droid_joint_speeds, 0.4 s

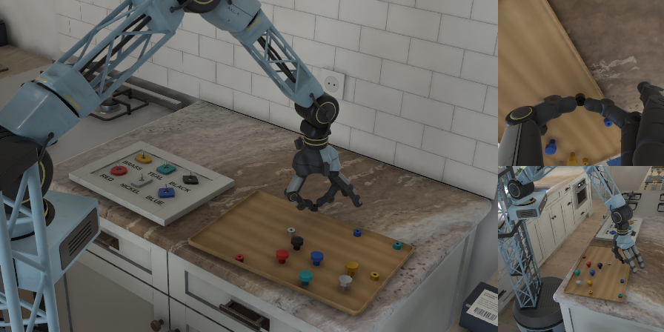R joints 27 55 -13 87 15 37 7, 683 -449 969, 3 -5 -100, 61 -79 5, 11, tips 0 -19 158, 30 105 171, 0 15 160, -30 108 169. Torso joints 679. Camera -863 -718 1913, 85 25 -47, 29 -96 2

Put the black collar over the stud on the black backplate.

[-0.04, -0.03, -0.01, 0.04, 0.00, -0.01, 0.03, 1.00, 0.000, 0.000, 0.000, 0.000, 0.000, 0.000, 0.000, 0.000, 0.000, 0.000, -0.007, 0.003, 0.000]
